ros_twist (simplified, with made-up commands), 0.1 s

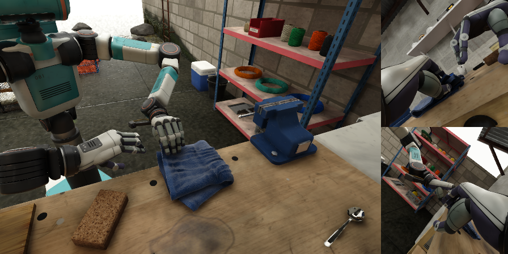R 571 -77 194, 17 56 -81, 24 77 59, 55, tips 15 13 122, 21 83 123, 4 83 123, -13 83 120, -28 85 106. L 649 -8 193, 71 -49 -51, -43 28 -86, 5, tips 16 -38 122, 21 -62 122, 3 -55 124, -13 -53 120, -28 -54 107. Camera 914 -318 566, -44 69 -58, 84 55 2

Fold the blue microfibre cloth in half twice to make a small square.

right_twist: {linear: {x: 0.000, y: -0.014, z: 0.019}, angular: {x: 0.00, y: 0.00, z: 0.00}}
right_gripper: {position: 0.074}
right_thumb: {thumb_x: 0.000, thumb_y: -0.030, thumb_z: 0.010}
right_index: {index_x: 0.000, index_y: 0.042, index_z: 0.001}
right_middle: {middle_x: 0.000, middle_y: 0.031, middle_z: 0.000}
right_ring: {ring_x: 0.000, ring_y: 0.032, ring_z: 0.000}
right_little: {little_x: 0.000, little_y: 0.026, little_z: -0.007}
left_twist: {linear: {x: -0.006, y: 0.005, z: -0.013}, angular: {x: 0.00, y: 0.00, z: 0.00}}
left_gripper: {position: 0.019}
left_thumb: {thumb_x: 0.000, thumb_y: 0.059, thumb_z: 0.005}
left_index: {index_x: 0.000, index_y: -0.017, index_z: 0.008}
left_middle: {middle_x: 0.008, middle_y: -0.049, middle_z: -0.002}
left_ring: {ring_x: 0.000, ring_y: -0.009, ring_z: -0.018}
left_little: {little_x: 0.006, little_y: -0.022, little_z: 0.006}
